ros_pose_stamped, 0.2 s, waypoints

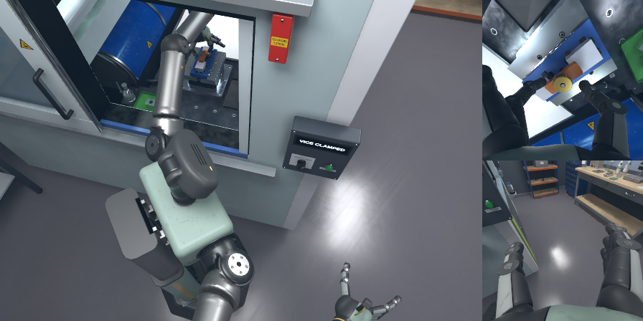R 400 -453 364, 89 27 -35, 32 -94 9, 126, tips 0 -75 145, 23 74 147, 0 74 147, -23 74 147. L 442 755 199, 0 0 -100, -100 -2 0, 53, tips 0 36 145, 23 -103 129, 0 -34 147, -23 -103 129. Base. Camera 22 -381 1349, 23 41 -88, 88 -48 0
right_pose: {position: {x: 0.3997, y: -0.4534, z: 0.3645}, orientation: {x: -0.807, y: -0.160, z: -0.566, w: 0.058}}
right_gripper: {position: 0.1261}
right_thumb: {thumb_x: 0.0000, thumb_y: -0.0753, thumb_z: 0.1451}
right_index: {index_x: 0.0230, index_y: 0.0737, index_z: 0.1467}
right_middle: {middle_x: 0.0000, middle_y: 0.0737, middle_z: 0.1467}
right_ring: {ring_x: -0.0230, ring_y: 0.0737, ring_z: 0.1467}
left_pose: {position: {x: 0.4424, y: 0.7547, z: 0.1994}, orientation: {x: 0.714, y: -0.700, z: -0.001, w: 0.002}}
left_gripper: {position: 0.0525}
left_thumb: {thumb_x: 0.0000, thumb_y: 0.0362, thumb_z: 0.1449}
left_index: {index_x: 0.0230, index_y: -0.1025, index_z: 0.1291}
left_middle: {middle_x: 0.0000, middle_y: -0.0341, middle_z: 0.1467}
left_ring: {ring_x: -0.0230, ring_y: -0.1028, ring_z: 0.1289}
base: {forward: 0.0000, left: 0.0000, turn_left: 0.000}

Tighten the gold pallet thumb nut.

right_pose: {position: {x: 0.3997, y: -0.4534, z: 0.3645}, orientation: {x: -0.806, y: -0.160, z: -0.567, w: 0.058}}
right_index: {index_x: 0.0230, index_y: 0.0736, index_z: 0.1468}
right_middle: {middle_x: 0.0000, middle_y: 0.0736, middle_z: 0.1468}
right_ring: {ring_x: -0.0230, ring_y: 0.0736, ring_z: 0.1468}
left_pose: {position: {x: 0.4422, y: 0.7551, z: 0.1992}, orientation: {x: 0.714, y: -0.700, z: -0.001, w: 0.003}}
left_gripper: {position: 0.0319}
left_thumb: {thumb_x: 0.0000, thumb_y: 0.0242, thumb_z: 0.1449}
left_index: {index_x: 0.0230, index_y: -0.1031, index_z: 0.1295}
left_middle: {middle_x: 0.0000, middle_y: -0.0221, middle_z: 0.1467}
left_ring: {ring_x: -0.0230, ring_y: -0.1032, ring_z: 0.1290}
